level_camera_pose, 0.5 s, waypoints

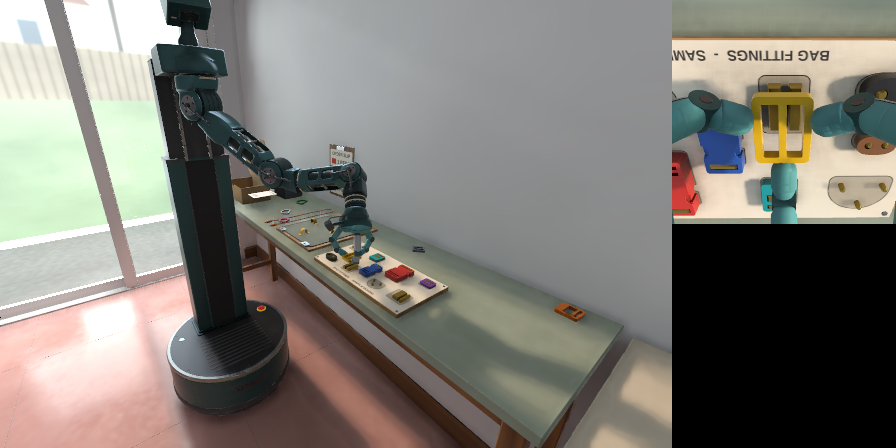R 51 420 803, -4 100 -2, -11 2 99, 40, tips 0 -31 137, 24 14 137, -23 14 136. Base. Camera 463, 0 36 93, 100 0 0
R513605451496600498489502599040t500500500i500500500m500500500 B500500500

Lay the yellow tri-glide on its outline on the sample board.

R512611451495600497489502599025t500503499i498497499m500497500 B499500500
